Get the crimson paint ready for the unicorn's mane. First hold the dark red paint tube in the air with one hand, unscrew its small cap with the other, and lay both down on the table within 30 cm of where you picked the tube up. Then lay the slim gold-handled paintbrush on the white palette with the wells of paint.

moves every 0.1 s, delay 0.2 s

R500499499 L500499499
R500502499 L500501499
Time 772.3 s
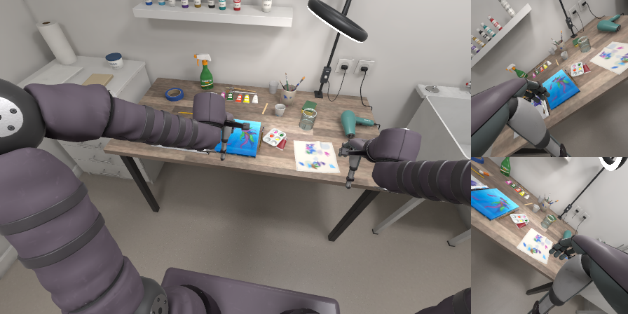C548 R593644364500600500518500598114t515476637i521609641m504609641r487610636l472611618e586534262 L495637389500600500482500402114t515524637i521391641m504391640r487390636l472389618e433538301

R500507499e500508501 L500507499e500508501
R500516499e500517501 L499516499e500517500
R499525499e500525501 L499525499e500525501
R499532499e502529503 L499532499e500529503
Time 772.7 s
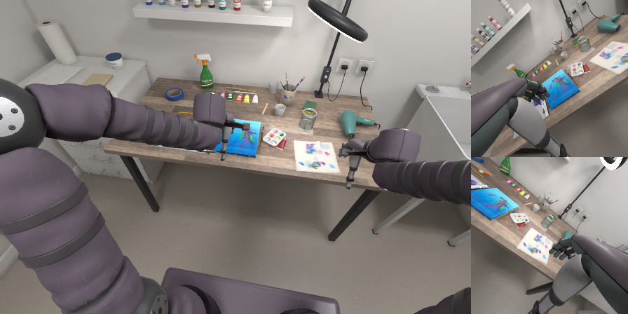C549 R595645370500600500516500599114t515476637i521609641m504609641r487610636l472611618e590535267 L496639392500600500484500401114t515524637i521391641m504391640r487390636l472389618e436539303

R499533499e503530503 L500532499e500530504
R499530499e502529502 L500530499e500529502
R500528499e501528501 L500528499e500528501
R499526499e500527500 L500526499e500527500
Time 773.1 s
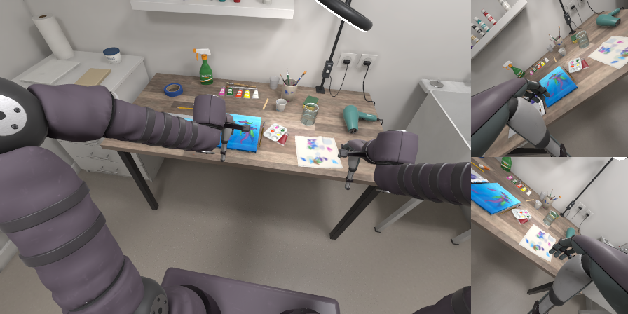C550 R590648362500600500516500599114t515476637i521609641m504609641r487610636l472611618e585536261 L491642384500600500484500401114t515524637i521391641m504391640r487390636l472389618e431541297

R499526499e499527500 L499525499e500527500
R499526499e500527500 L499526499e500528500
R500526499e499527500 L499525499e500528500
R500522499e498526498 L500522499e500527498
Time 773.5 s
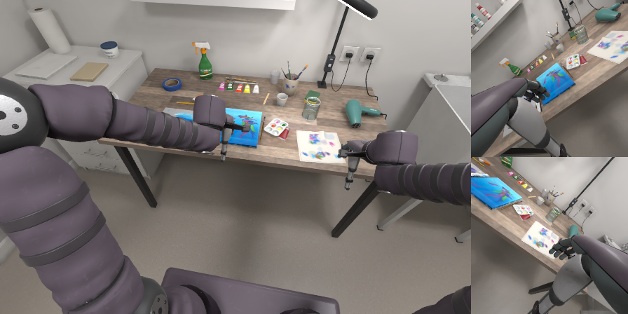C550 R590651359500600500517500599114t515476637i521609641m504609641r487610636l472611618e585539258 L492645382500600500483500401114t515524637i521391641m504391640r487390636l472389618e430544295

R500514499e497520497 L500514499e500520497
hold
hold
hold
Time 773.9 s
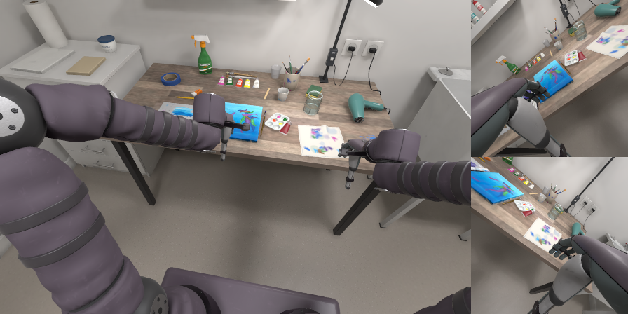C549 R593646363500600500518500598114t515476637i521609641m504609641r487610636l472611618e586536261 L495640387500600500482500402114t515524637i521391641m504391640r487390636l472389618e433540300

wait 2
R500500499
Ri501500500r500488501l500497502
Ri502500500m501500500r501451491l498472508
Ri502500500m502500500r502429464l501433494
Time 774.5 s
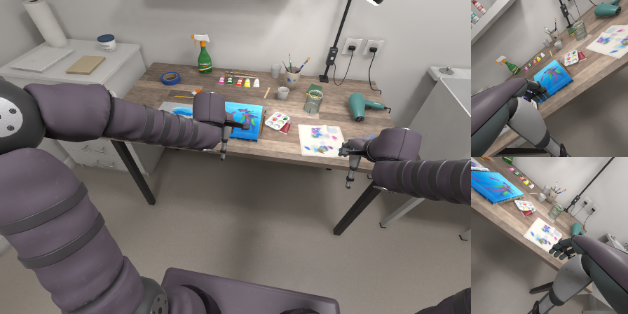C549 R593645363500600500518500598114t515476637i521609641m504609641r487610636l472611618e586536261 L495639387500600500482500402114t515524637i521391641m504391640r487390636l472389618e433540299

Rm502500500r504442438l505425459
Ri501500500r502473452l506456439
Rl504489455
Rr500499492l501503482
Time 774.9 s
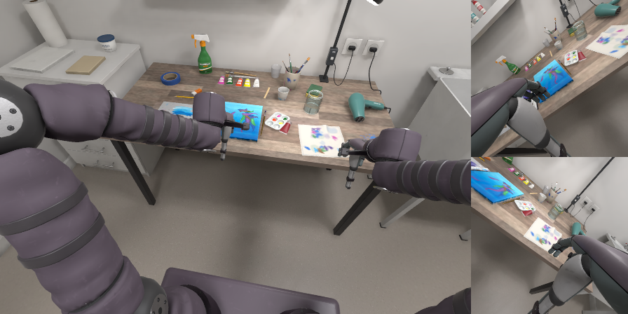C549 R593645363500600500518500598114t515475637i523609641m506609641r490537599l473541610e586536261 L495639387500600500482500402114t515524637i521391641m504391640r487390636l472389618e433540299

Rt500501500i500499500m500499500r500501494l501501495
R498501506500496498500t500511502i500488500m500488500r500501495
R496503517500490494500t500514502
R493506533501481489500t500515502i500489500m500488500
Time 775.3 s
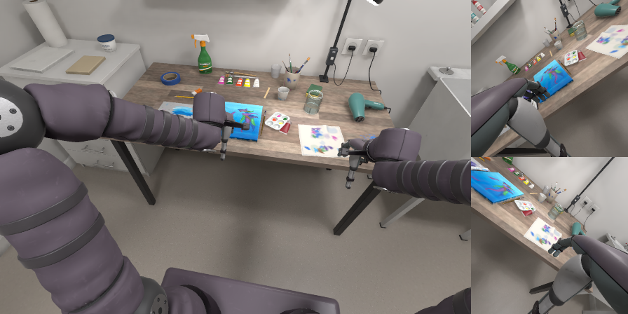C549 R593645363500600500518500598114t515475637i524609641m506609641r491532572l477531564e586536261 L495639387500600500482500402114t515524637i521391641m504391640r487390636l472389618e433540299

R489508549502473484500i500489500m500488500
R485510561502467482500i500488500m500488500
R480509570502464482500i500489500m500488500
R475507575502463484500t500504498i500488500m500488500
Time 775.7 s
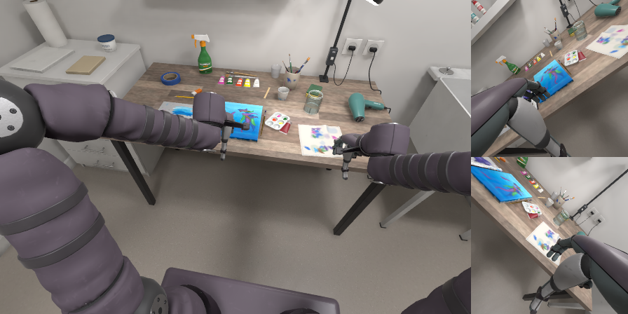C549 R592647372510600501501499600087t515492642i524593641m506593641r491532570l478531563e586538269 L495639387500600500482500402114t515524637i521391641m504391640r487390636l472389618e433540299

R472505577502464486500t500509499i500488500m500488500
R470502577502466489500t500511500i500488500m500488500
R468501576502469492500t500511500i500495500m500495500e467538560
R466500574502471495500t500510500i500494500m500495500e475545557
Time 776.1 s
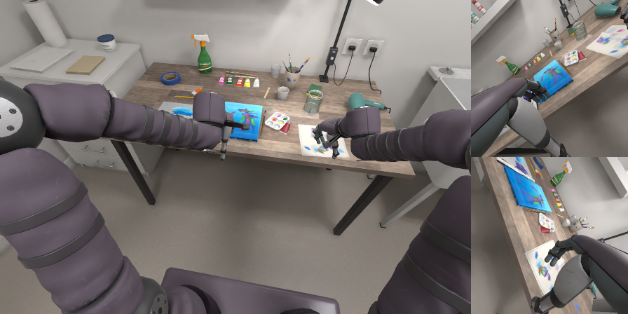C549 R586651395526596510461501592064t515498640i524577641m506577641r491532570l478531563e577544290 L495639387500600500482500402114t515524637i521391641m504391640r487390636l472389618e433540299

R463500573501474498500t500509500e480553555
R463500569501476501500t500505500i500499500m500499500
R462501564500479504500t500508499i499494498m500493498r500500498l500501498
R465504553499483506500t500502500i500499500m500499500r501500500l500501500
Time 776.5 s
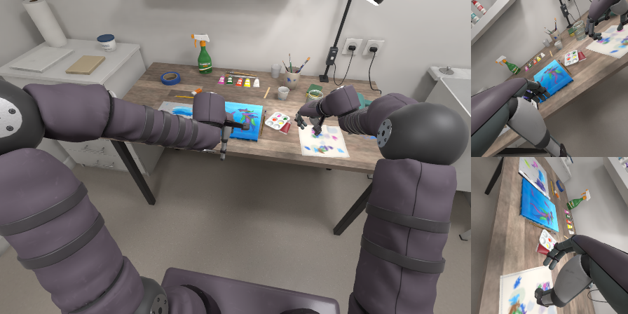C549 R576651421528594520433504574043t515511640i524569641m506569641r491532570l478531563e567558309 L495639387500600500482500402114t515524637i521391641m504391640r487390636l472389618e433540299

R472509539499488506500t500503500i500498500m500498500
R480511524500492505500t500499500i501503501m500503501r500500501l500500501
R489508512
R496503504
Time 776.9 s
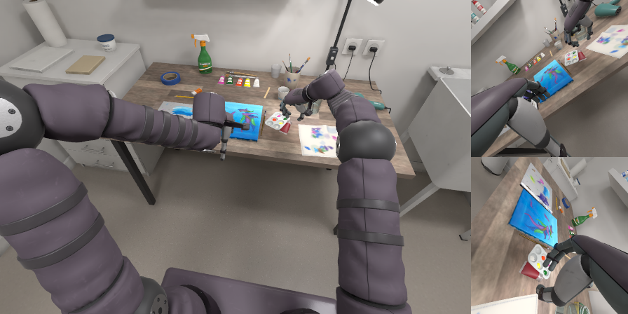C549 R564653440520595524419502558035t515516640i523566640m506566640r492532570l478532562e564579324 L495639387500600500482500402114t515524637i521391641m504391640r487390636l472389618e433540298

hold
hold
hold
hold
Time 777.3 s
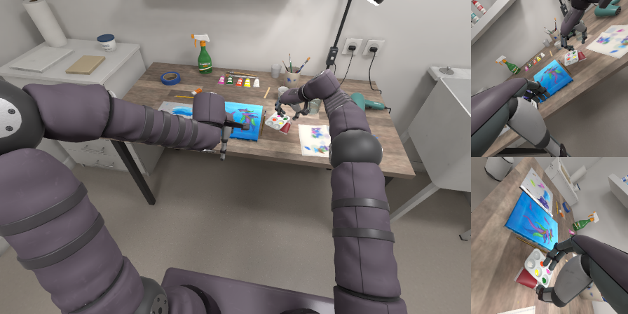C549 R561655443516596525417500555037t515516639i524568641m506568641r491532570l478532563e564586327 L495639386500600500482500402114t515524637i521391641m504391640r487390636l472389618e433540298

hold
R501498498
hold
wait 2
R504511504501499504500
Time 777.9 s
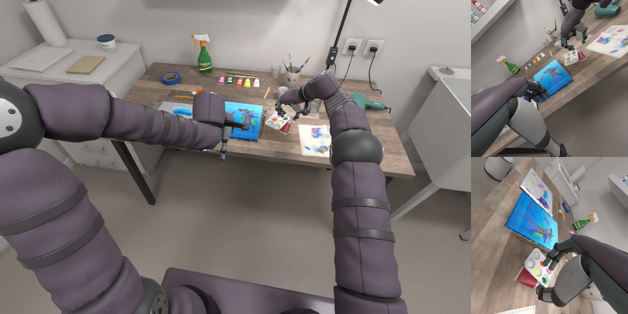C549 R562655443516595525417500555037t515516639i524568641m506568641r491532570l478532563e564586327 L495639387500600500482500402114t515524637i521391641m504391640r487390636l472389618e433540299

R507522509502499509500
R510528510502498510500
R508524509502498509500
R506517507503499507500
R508516506502500506500e510542505
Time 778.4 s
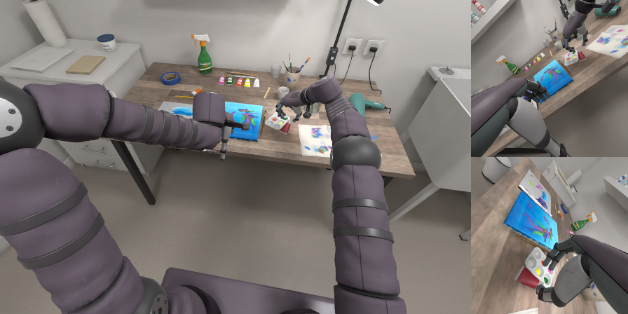C549 R563660446509596526416493555037t515516639i524568641m506568641r491532570l478532563e568594329 L495639387500600500482500402114t515524637i521391641m504391640r487390636l472389618e433540299

R511516506502501506500e507549506
R507517504501499505500e504555504 Le500501501
R502517500e503543502 Le500500502
R501515496499499500500e497518501
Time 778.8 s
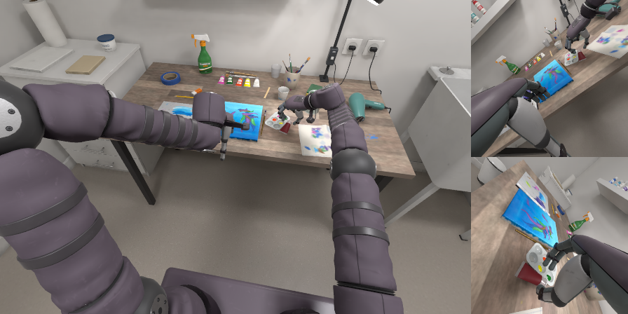C550 R562667444502596528417486554037t515516639i524568641m506568641r491532570l478532563e568608327 L492640382500600500483500402114t515524637i521391641m504391640r487390636l472389618e430541294

R507509491497501496500
R513502488495502492500 L500500499
R515497486494503490500
R514496487494503490500
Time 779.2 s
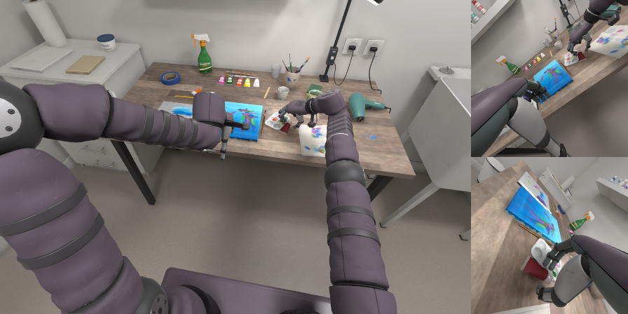C550 R563673444500596528417485553037t515516639i524568641m506568641r491532570l478532563e568616327 L492640382500600500483500402114t515524637i521391641m504391640r487390636l472389618e430541294

R507498491495502492500
R499500495496501495500
R493503499
R492505500
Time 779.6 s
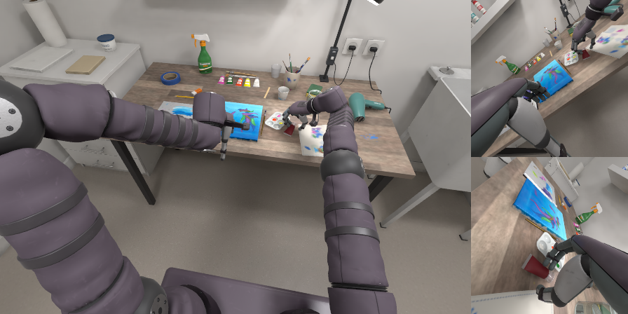C550 R568672441511597521417497556038t515516639i524568641m506568641r491532570l478532563e563608328 L492640382500600500483500402114t515524637i521391641m504391640r487390636l472389618e430541294

R494504499
hold
hold
hold
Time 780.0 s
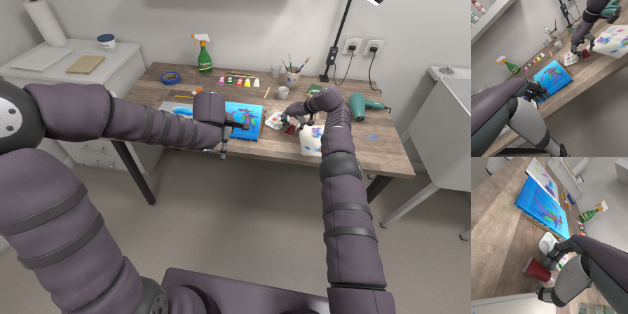C550 R566674441513597519417500556038t515516639i524568641m506568641r491532570l478532563e563610328 L492640382500600500483500402114t515524637i521391641m504391640r487390636l472389618e430541294

hold
hold
hold
R499498498
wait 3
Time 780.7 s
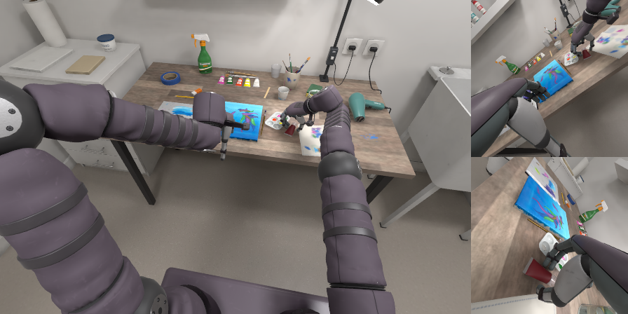C550 R566674441513597519417500556038t515516639i524568641m506568641r491532570l478532563e563610328 L492640382500600500483500402114t515524637i521391641m504391640r487390636l472389618e430541294

hold
R500500498
R498502498501498499500
R497504498501497499500
R497505499
R499506499
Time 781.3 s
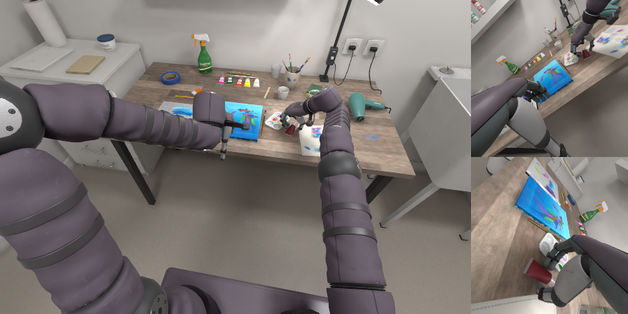C550 R565674441513597520417500555038t515516639i524568641m506568641r491532570l478532563e562610328 L492640382500600500483500402114t515524637i521391641m504391640r487390636l472389618e430541294

R500506498
R500499498
hold
hold
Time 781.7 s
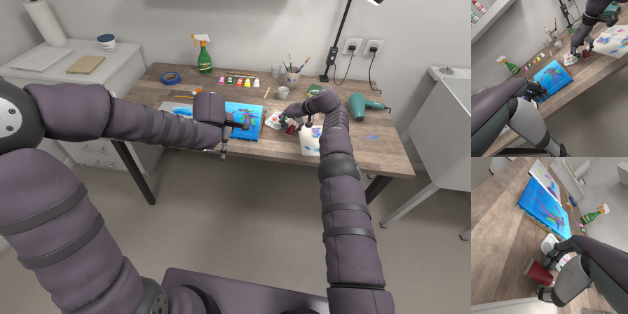C550 R565675441513597521416500554037t515516639i524567640m506568641r491532570l478532563e563611328 L492640382500600500483500402114t515524637i521391641m504391640r487390636l472389618e430541294

hold
Ri499500500
hold
Rt500505500i500495500m500495500
hold
Ri500495500m500495500
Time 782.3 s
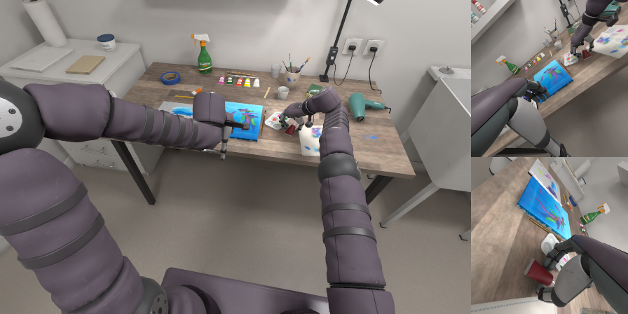C550 R565675441513597520416500554037t515516639i523568641m506568641r491532570l478532563e563611328 L492640382500600500483500402114t515524637i521391641m504391640r487390636l472389618e430541294

Rt500504500i500495500m500495500
Ri500495500m500495500
Rt500499500i500500499m500495500
Rt500501500i500498500m500499500
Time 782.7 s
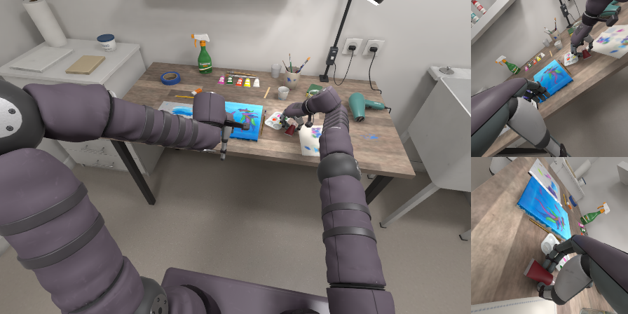C550 R565675441513597520416500554026t515520640i524562641m506561641r491532570l478532563e563611328 L492640382500600500483500402114t515524637i521391641m504391640r487390636l472389618e430541294

Rt500506499i499496499m500498499r500500499l500500499
Rt501513498i499494499m500497498r500500496l500500497
Rt501515497i499493497m500495497
Rr500500496l500501497
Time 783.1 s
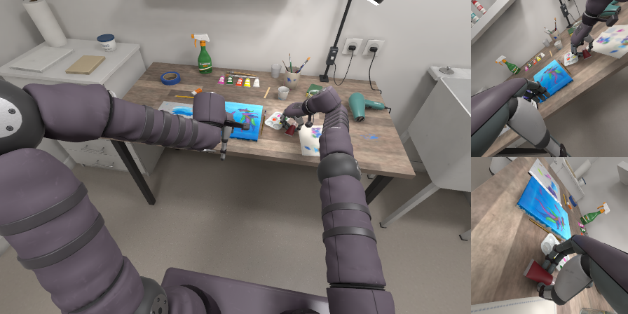C550 R565675441513597520416500554025t515520640i524561641m506559641r491532569l478532562e563611328 L492640382500600500483500402114t515524637i521391641m504391640r487390636l472389618e430541294

Ri499492497m500494497r500501496l500501497
Ri499492498m500494498l500501497
Rr500501497l500501497
Rr500501497l500501497
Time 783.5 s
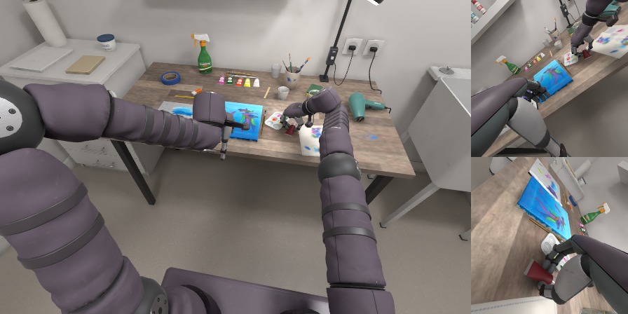C550 R565675441513597520416500554022t515522639i524560640m506558640r491533564l478533558e563611328 L492640382500600500483500402114t515524637i521391641m504391640r487390636l472389618e430541294

hold
Rt501513497r500501497l500501497
hold
Rr500501498 Li501500500r500515501l500504502
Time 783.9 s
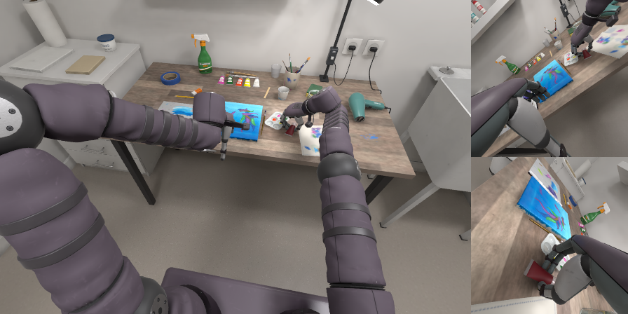C550 R565675441513597520416500554022t515522639i524560641m506558640r491534560l478534554e563611328 L492640382500600500483500402114t515524637i521391641m504391640r487390636l472389618e430541294

Li502500500m501500500r500546491l499534508
Li502500500m502500500r503572459l501570491
Lr504558443l505573455
Li501500500r503527453l507541442
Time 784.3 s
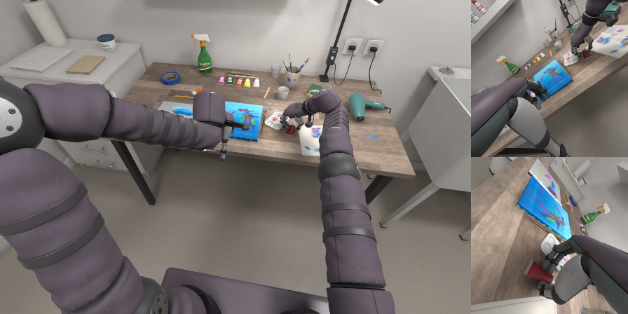C550 R565675441513597520416500554022t515522639i524560641m506558640r491535558l478535553e563611328 L492640382500600500483500402114t515525637i522391641m505391641r487425632l471412626e430541294

Ll504508459
Lr500501492
R500498498 Lt500498501i500502500m500502500r500499493l501498494
R499489496500499500500 L503500502497502501500t500489502i500512500m500512500
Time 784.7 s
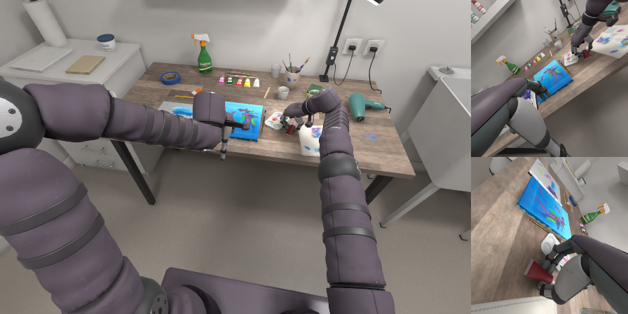C550 R565675441513597520416500554022t515522639i524560641m506558640r491535558l478535553e563611328 L492640382500600500483500402114t515525637i524391641m506391640r491469576l477470567e430541294

R497475493501498500500 L508501507492504501500
R492462484502492499500 L513500511487507499500t500487501i500511500m500512500
R486456474504486499500 L516499514483509496500t500486500i500512500m500512500
R480456463505480498500 L516497514482511491500t500487500i500512500m500512500
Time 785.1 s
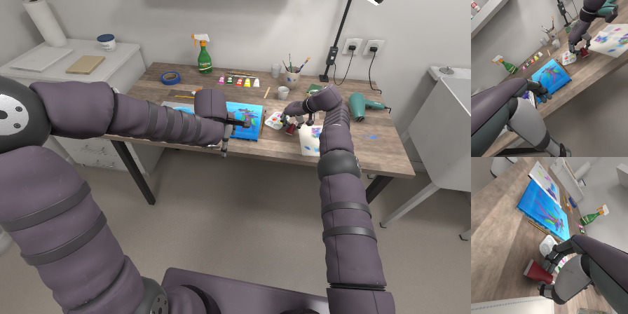C550 R564671440513597521415500553021t515522639i524560641m506558640r491535558l478535553e561608328 L493640383499600495480495402097t515514639i524402641m506402640r491467570l478469563e431542296

R473458452506474498500 L516495514481513485500t500489500i500512500m500512500
R467462441507469498500 L515494513481513479500t500488500i500512500m500512500
R462467434508466498500 L513492511483513474500t500489500i500512500m500512500
R460473430508464497500 L511492508485512470500t500492500i500512500m500512500
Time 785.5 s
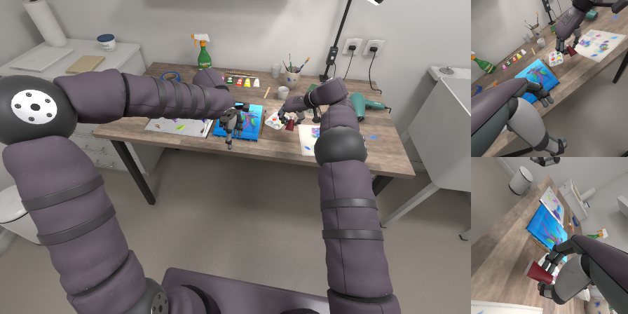C550 R558657429510595529405500533021t515522639i524560641m506558640r491535558l478535553e552585323 L499640387508596475467478408066t515498640i524417641m506417641r491467570l478469563e430548306

R460478428508464497500 L509491505487510468500t500495500i500505500m500505500e463552529
R460482428508463497500 L508493503488509467500t500496500i500505500m500505500
R460485428508463497500 L508495501488508467500t500495500i500504500m500504500
R461488428508463497500t502513497m500495498r500501499l499501499 L509497498489507467500t500501500i500505499m500504499r500500499l500500499
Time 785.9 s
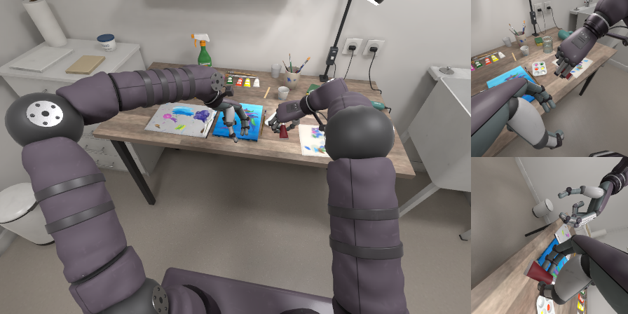C550 R544649407499591541400502494021t515522639i524560641m506558640r491535558l478535553e547563310 L504637389532584456448477418043t515488640i524429641m506429641r491467570l478469563e421562317

R462491430508463497500 L511500494490506469500t501484497i499511497m500511496r500500497l500500497
R466493436508464497500 L513503490492505472500t500494499i500503499m500503499r500501500l500500499
R472495448506470498500 L515506487494503480500t501483496i499506498m500506498r500500498l500499498
R480497462504478498500 L515508486497502488500t499507502i501494502m501494503r500500502l500500502
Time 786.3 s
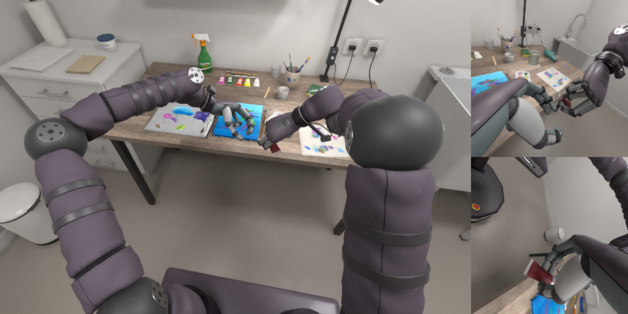C550 R531645385484587546411508454021t516522639i524560641m507558640r491536557l477536552e547549296 L508635388555562443435489425024t516478639i523439639m506438638r491467568l478469561e411581324

R489499478502487499500 L511506489t499508502
hold
L502501497t500504500m500498500
R501499499
